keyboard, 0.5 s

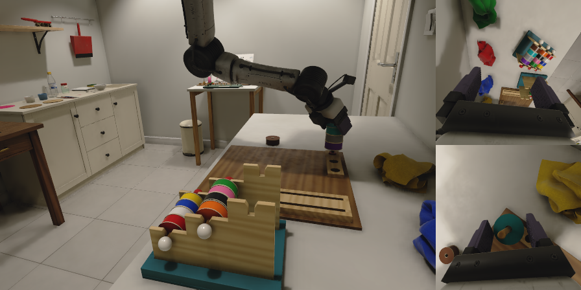R 341 243 772, 57 77 29, 45 0 -90, 63. L 138 -46 4, 0 100 0, -95 0 32, 94. Base. Camera 356, -2 35 94, 100 6 0

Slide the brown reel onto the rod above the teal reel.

R> a14 r16 s5
